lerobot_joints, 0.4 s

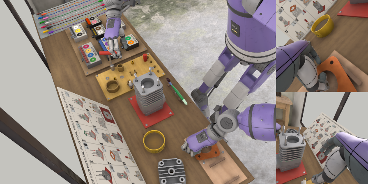R joints 80 65 -60 105 104 -48 -15, 493 -174 225, -5 32 -94, 69 69 20, 65, tips 15 7 124, 24 87 125, 6 86 126, -10 40 66. L joints 51 71 -72 115 15 -40 58, 403 282 -8, 2 9 -100, -97 25 0, 15, tips 17 -26 107, 17 -68 107, 6 -44 74, -10 -41 66. Torso joints 466. Base. Camera 678 537 891, -18 -57 -80, -89 43 -11
{"right_j1.pos": 80.0, "right_j2.pos": 65.4, "right_j3.pos": -60.5, "right_j4.pos": 105.1, "right_j5.pos": 103.6, "right_j6.pos": -48.3, "right_j7.pos": -14.8, "right_grip.pos": 67, "right_thumb_x.pos": 15.0, "right_thumb_y.pos": 6.8, "right_thumb_z.pos": 124.3, "right_index_x.pos": 23.7, "right_index_y.pos": 86.7, "right_index_z.pos": 125.3, "right_middle_x.pos": 6.2, "right_middle_y.pos": 86.4, "right_middle_z.pos": 125.7, "right_ring_x.pos": -10.4, "right_ring_y.pos": 39.9, "right_ring_z.pos": 66.4, "left_j1.pos": 51.1, "left_j2.pos": 71.2, "left_j3.pos": -72.2, "left_j4.pos": 115.0, "left_j5.pos": 15.3, "left_j6.pos": -40.3, "left_j7.pos": 58.4, "left_grip.pos": 16, "left_thumb_x.pos": 16.8, "left_thumb_y.pos": -26.0, "left_thumb_z.pos": 106.6, "left_index_x.pos": 17.1, "left_index_y.pos": -68.5, "left_index_z.pos": 107.5, "left_middle_x.pos": 6.5, "left_middle_y.pos": -43.8, "left_middle_z.pos": 73.7, "left_ring_x.pos": -9.7, "left_ring_y.pos": -40.6, "left_ring_z.pos": 66.1, "t1.pos": 465.8, "forward.pos": 0.0, "left.pos": 0.0, "turn_left.pos": 0.0}

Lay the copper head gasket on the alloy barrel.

{"right_j1.pos": 80.0, "right_j2.pos": 65.4, "right_j3.pos": -60.5, "right_j4.pos": 105.1, "right_j5.pos": 103.6, "right_j6.pos": -48.3, "right_j7.pos": -14.8, "right_grip.pos": 67, "right_thumb_x.pos": 15.1, "right_thumb_y.pos": 7.1, "right_thumb_z.pos": 124.3, "right_index_x.pos": 23.7, "right_index_y.pos": 86.8, "right_index_z.pos": 125.3, "right_middle_x.pos": 6.2, "right_middle_y.pos": 86.5, "right_middle_z.pos": 125.0, "right_ring_x.pos": -10.7, "right_ring_y.pos": 40.6, "right_ring_z.pos": 66.7, "left_j1.pos": 51.1, "left_j2.pos": 71.3, "left_j3.pos": -72.1, "left_j4.pos": 115.0, "left_j5.pos": 15.3, "left_j6.pos": -40.3, "left_j7.pos": 58.4, "left_grip.pos": 7, "left_thumb_x.pos": 17.8, "left_thumb_y.pos": -30.1, "left_thumb_z.pos": 106.6, "left_index_x.pos": 17.9, "left_index_y.pos": -61.3, "left_index_z.pos": 107.7, "left_middle_x.pos": 6.5, "left_middle_y.pos": -44.0, "left_middle_z.pos": 73.2, "left_ring_x.pos": -10.5, "left_ring_y.pos": -40.6, "left_ring_z.pos": 66.8, "t1.pos": 465.8, "forward.pos": 0.0, "left.pos": 0.2, "turn_left.pos": 0.0}
